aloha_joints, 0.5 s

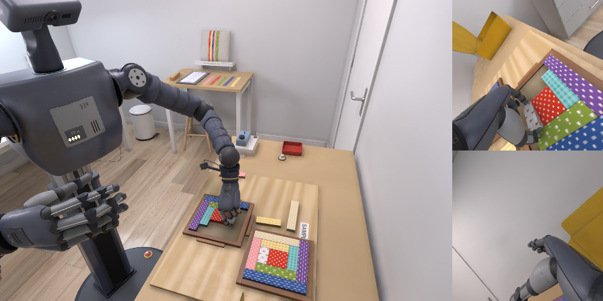R joints 17 24 11 124 -95 52 -131, 495 -166 482, 10 99 5, 96 -11 26, 96, tips 15 -12 123, 21 106 124, 4 106 125, -13 107 122, -28 104 102. L joints 25 53 -47 103 63 -55 -43, 468 247 39, 14 22 -97, -30 94 17, 37, tips 15 -11 124, 15 -81 125, 6 -45 63, -10 -42 56, -22 -42 51. Torso joints 779. Base. Camera 860 -313 751, -50 69 -53, 82 57 -3
[0.431, 0.932, -0.815, 1.800, 1.107, -0.966, -0.754, 0.39, 0.015, -0.011, 0.124, 0.015, -0.081, 0.125, 0.006, -0.045, 0.063, -0.010, -0.042, 0.056, -0.022, -0.042, 0.051, 0.291, 0.418, 0.201, 2.169, -1.650, 0.912, -2.284, 1.00, 0.015, -0.012, 0.123, 0.021, 0.106, 0.124, 0.004, 0.106, 0.125, -0.013, 0.107, 0.122, -0.028, 0.104, 0.102, 0.779, 0.000, 0.000, 0.000]

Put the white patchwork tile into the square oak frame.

[0.443, 0.938, -0.811, 1.820, 1.111, -0.986, -0.739, 0.46, 0.015, -0.005, 0.124, 0.015, -0.087, 0.125, 0.006, -0.045, 0.064, -0.011, -0.042, 0.057, -0.021, -0.041, 0.051, 0.291, 0.418, 0.201, 2.170, -1.650, 0.912, -2.284, 1.00, 0.015, -0.012, 0.123, 0.021, 0.106, 0.124, 0.004, 0.106, 0.125, -0.013, 0.107, 0.122, -0.028, 0.104, 0.102, 0.779, 0.000, 0.000, 0.000]
